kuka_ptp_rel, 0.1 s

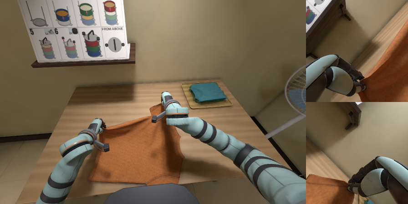R joints 36 30 -41 121 21 -99 88, 515 -99 951, 46 0 -89, 89 0 46, 0, tips 14 33 105, 18 41 105, 4 40 106. L joints 2 22 -16 133 19 -83 52, 432 206 879, 34 0 -94, -94 0 -34, 0, tips 12 -31 105, 19 -43 106, 2 -41 106. Torso joints 262. Base. Head -5 42. Camera 130 -7 1387, 66 -7 -74, -9 -100 1

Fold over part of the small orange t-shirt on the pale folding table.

R: PTP_REL {A1 0.61, A2 -0.60, A3 1.21, A4 1.21, A5 1.33, A6 -2.12, A7 -0.44}
L: PTP_REL {A1 0.81, A2 -0.48, A3 0.75, A4 1.57, A5 1.39, A6 -2.50, A7 0.10}
SET_torso({t1 -7.9})
